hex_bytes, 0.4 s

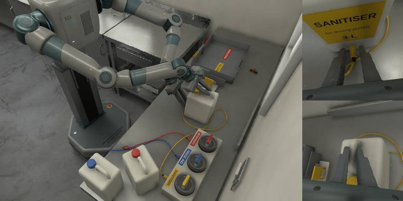R 305 863 815, 68 72 8, -44 50 -74, 15. L 206 1033 877, 50 81 -30, -51 0 -86, 28. Base. Camera 1899, 0 75 66, 100 0 0

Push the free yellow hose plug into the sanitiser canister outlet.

80981C50B7D98377C6A6F8057E952380483E808C77800800800
